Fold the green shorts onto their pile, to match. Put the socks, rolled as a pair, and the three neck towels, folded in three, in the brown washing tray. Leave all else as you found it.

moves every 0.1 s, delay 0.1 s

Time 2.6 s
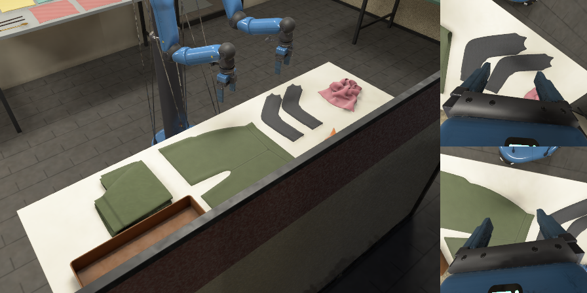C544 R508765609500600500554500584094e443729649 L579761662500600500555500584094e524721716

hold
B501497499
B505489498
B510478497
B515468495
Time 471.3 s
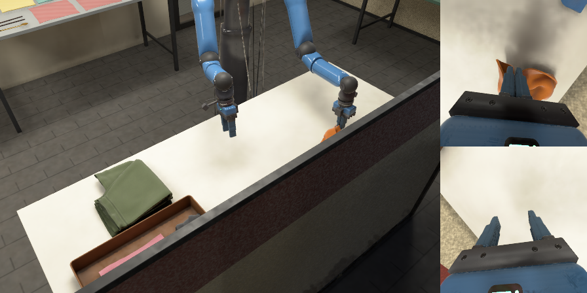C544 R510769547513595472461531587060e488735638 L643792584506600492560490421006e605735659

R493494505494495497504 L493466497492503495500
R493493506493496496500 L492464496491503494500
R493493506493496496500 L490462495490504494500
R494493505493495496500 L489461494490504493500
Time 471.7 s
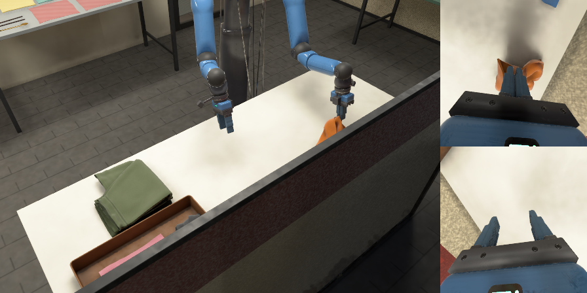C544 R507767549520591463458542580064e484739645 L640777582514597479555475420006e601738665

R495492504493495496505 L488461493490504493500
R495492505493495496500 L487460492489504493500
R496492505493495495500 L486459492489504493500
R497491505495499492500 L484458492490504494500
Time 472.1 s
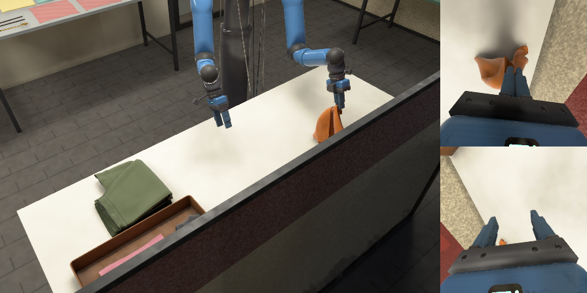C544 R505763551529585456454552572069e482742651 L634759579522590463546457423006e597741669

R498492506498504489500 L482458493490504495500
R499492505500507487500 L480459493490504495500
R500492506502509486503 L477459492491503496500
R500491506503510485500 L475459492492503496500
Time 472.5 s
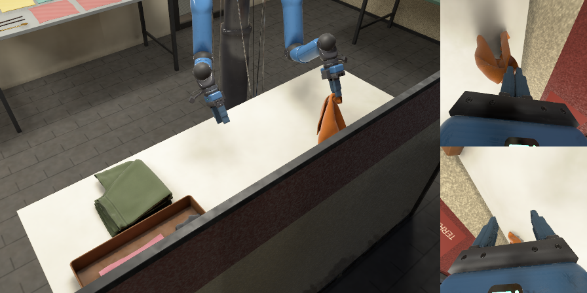C544 R504759554539578451469561573069e479744656 L626741576527581448538442428006e594741668

R501491506504511485504 L474459492491504496500
R501491507504510485500 L473459492491504496500
R501490507503510485503 L473460492491503496500
R501491507503510485500 L473461492491503496500
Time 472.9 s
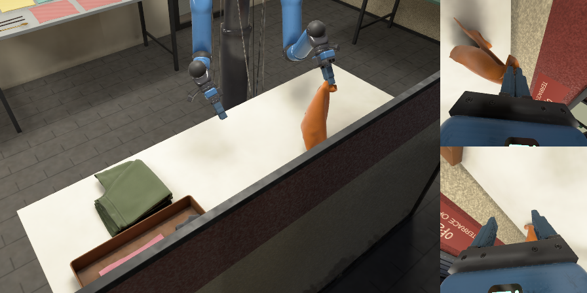C544 R504755557549571448495561579075e478745660 L614723572528572437530431434006e591739664

R501491506503510485500 L474463492491504496500
R502491506504509485500 L476465492492503496500
R502491506505508485500 L477466493492503497500
R502492507506506485500 L478468493493502497500
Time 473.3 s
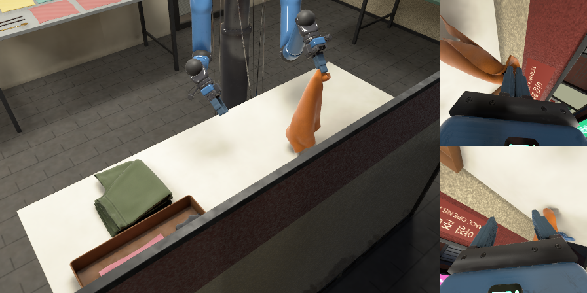C544 R505751559556562444521554581075e477746665 L603707569529562427523421443006e586737658

R502493507507505484503 L479470494494502498500
R502492507507504485500 L479471494494502498500
R501492507507504486500 L481472494494502498500
R502493506507504486500 L482474494494501498500
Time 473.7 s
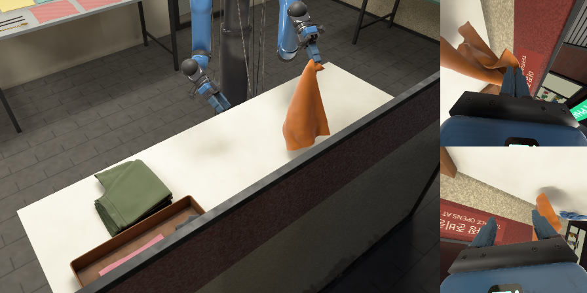C544 R506748562565554446538539584076e477746668 L594694566529554421519416450006e581733652

R502493506506504487500 L483476495494501498500
R502493506506504488500 L484478495495502498500
R502494506506504488500 L485479496495502499500
R501494505505504489500 L485480496495501499500
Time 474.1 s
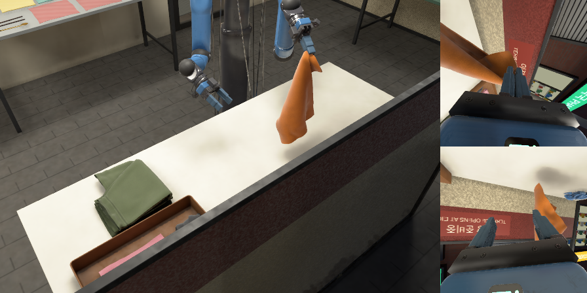C544 R506745565571545446550522584078e476747670 L586683564528546416515411456006e576729647

R501494505505503490503 L486482496496501498500
R501495504504502491500 L488484496496501498500
R502495504504503491500 L489486496496501499500
R502496504504503492500 L490487497497501499500
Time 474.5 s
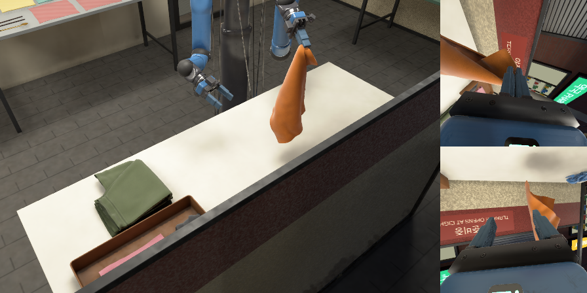C544 R507743567575538446556508583078e477747672 L581676562528540413513408462006e572726644

R501496503503502493503 L492488498497501499500
R500498502502501496503 L496493499
R500499501500500499503
hold
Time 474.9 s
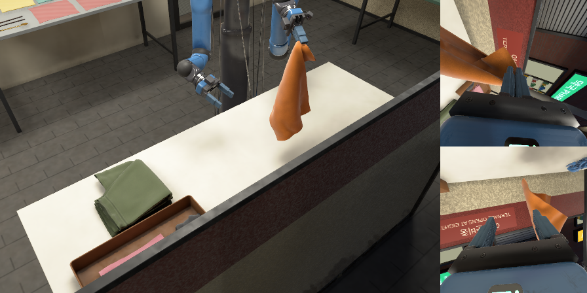C544 R507742568576534445559500581081e477747674 L578672561528537411511407464006e569724643

R500500500500500500500
hold
hold
hold
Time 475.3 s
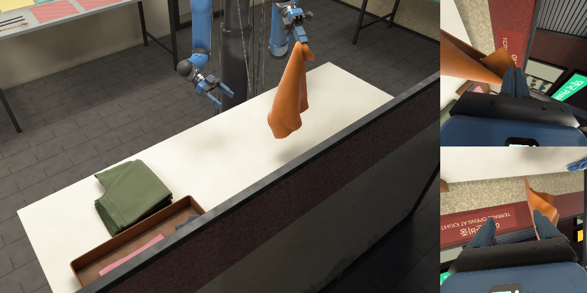C544 R507742568576534445558500581081e477747674 L578672561528537411511407464006e569724643

hold
hold
hold
hold
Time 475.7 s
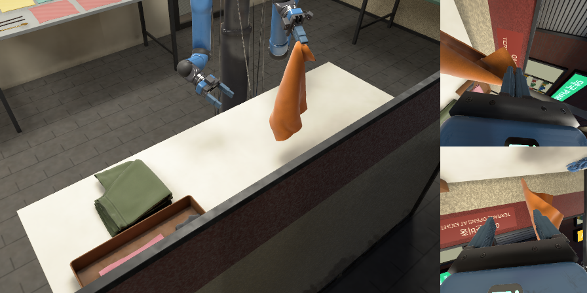C544 R507742568576534445558500581081e477747674 L578672561528537411511407464006e569724643

hold
hold
hold
hold
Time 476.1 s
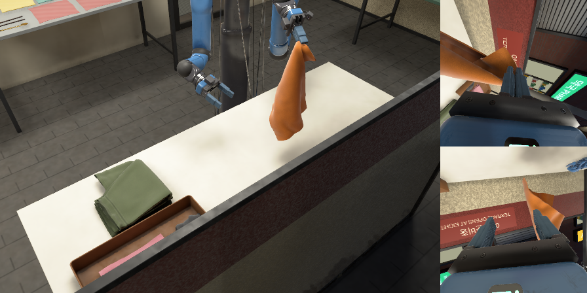C544 R507742568576534445558500581081e477747674 L578672561528537411511407464006e569724643

hold
hold
hold
hold
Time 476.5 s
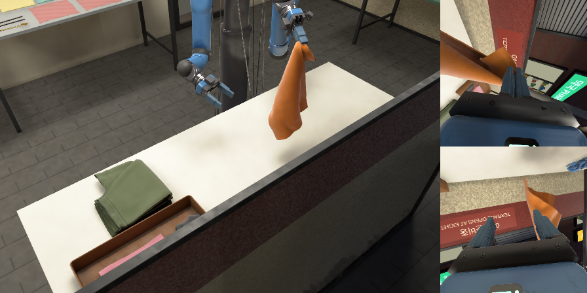C544 R507742568576534445558500581081e477747674 L578672561528537411511407464006e569724643

hold
hold
hold
hold
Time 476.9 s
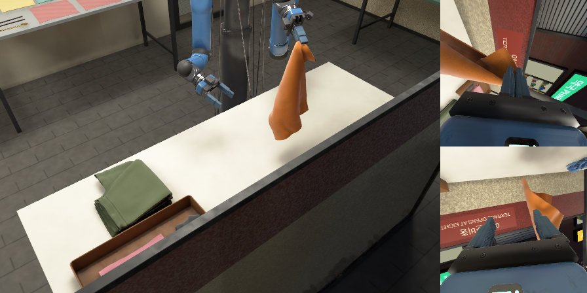C544 R507742568576534445558500581081e477747674 L578672561528537411511407464006e569724643

hold
hold
hold
hold
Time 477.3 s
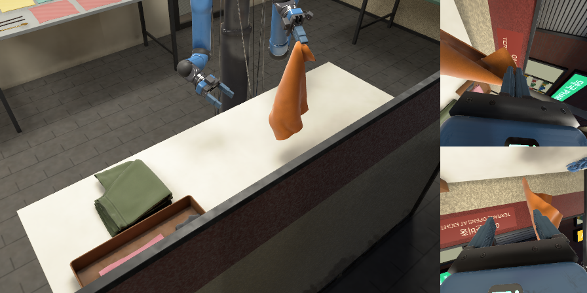C544 R507742568576534445558500581081e477747674 L578672561528537411511407464006e569724643

hold
hold
hold
hold
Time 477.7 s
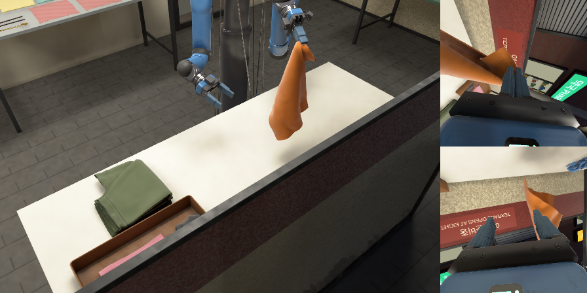C544 R507742568576534445558500581081e477747674 L578672561528537411511407464006e569724643

hold
hold
hold
hold
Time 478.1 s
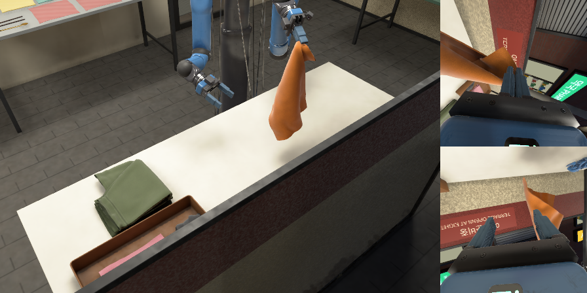C544 R507742568576534445558500581081e477747674 L578672561528537411511407464006e569724643

hold
hold
hold
hold
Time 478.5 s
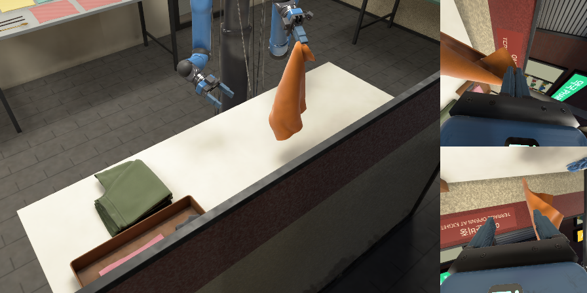C544 R507742568576534445558500581081e477747674 L578672561528537411511407464006e569724643

hold
hold
hold
hold
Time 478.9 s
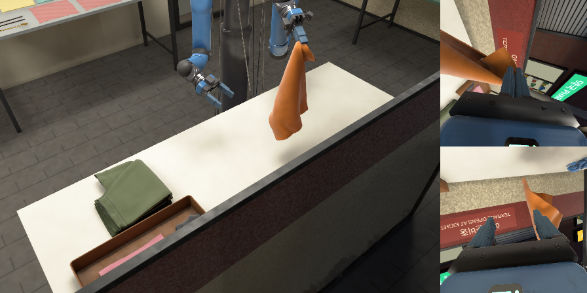C544 R507742568576534445558500581081e477747674 L578672561528537411511407464006e569724643

hold
hold
hold
hold
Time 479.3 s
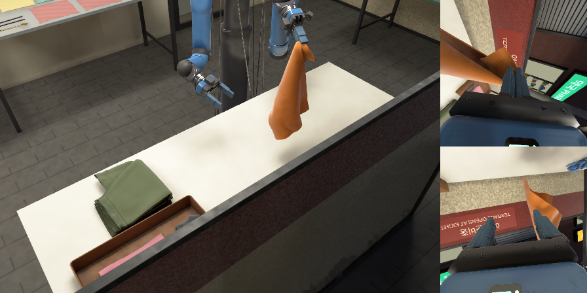C544 R507742568576534445558500581081e477747674 L578672561528537411511407464006e569724643

R500500500500500501495 L500501499
R500502499500498503500 L502507495501499501500
R499504498500497505489 L505514490502499501500
R499505498501496507500 L507518487502499500500
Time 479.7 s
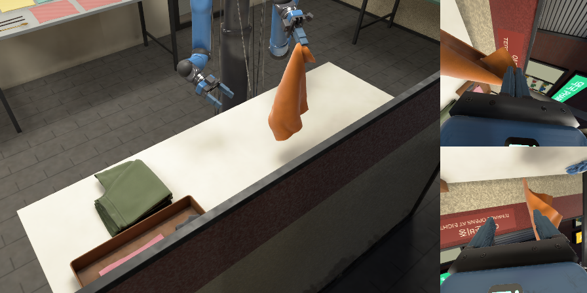C544 R507742568576536447557502582080e477747673 L578674559528539412512408463006e570724643

R499505497501496508489 L507521487502499500500
R499506496500495508500 L505523489502500501500
R498507497500495509492 L504525490503500501500
R498507497501494510500 L504526492503499501500
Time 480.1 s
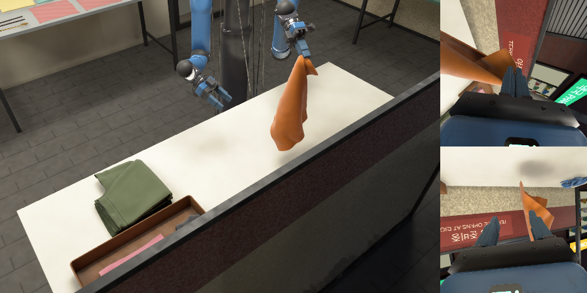C544 R507745566575546452551508586056e476747669 L581684554528542414513409460006e573727645

R498507497501494511495 L502528495504499501500
R498508496501494511500 L500530498505499502500
R497508496501494511500 L499532501505499502500
R497508496501493512500 L496534507507500502500
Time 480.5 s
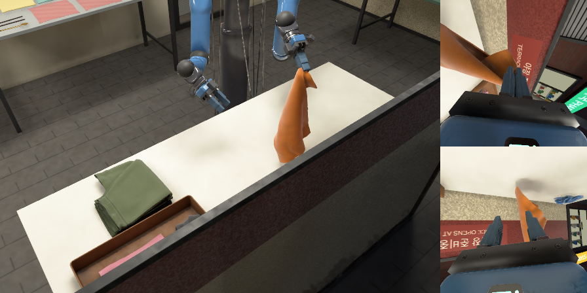C544 R506749564570558459541514590050e475745662 L582697552529548417516412454006e574730649

R497508495500493512500 L491535514508500503500
R497508495500493512500 L487536519509500504500
R497508496501493512500 L485537522510500504500
R497507496501494511500 L485536524510500503500
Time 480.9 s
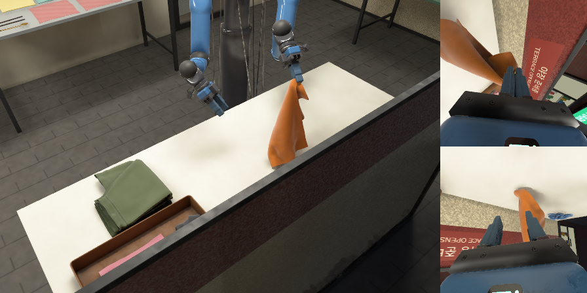C544 R504753562563571467528519594050e475743655 L578713558526560424520420444006e575735656

R497507497501495510500 L484534524510500503500
R497506497500495510500 L483533526509500503500
R498506497500495509500 L482532528509500504500
R497505496501495509500 L481532530510500504500
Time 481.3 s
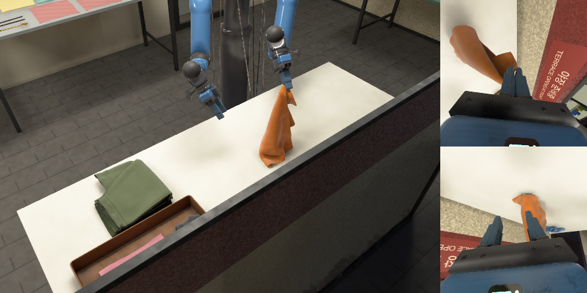C544 R503756561553580473516522596050e476742650 L570729569524571433523429433006e574739665

R497505497501495509500 L479531531510500503500
R498505497500495509500 L478530532509500503500
R497505497500495509500 L479529532509500504500
R497505497501495508500 L479529532510500504500
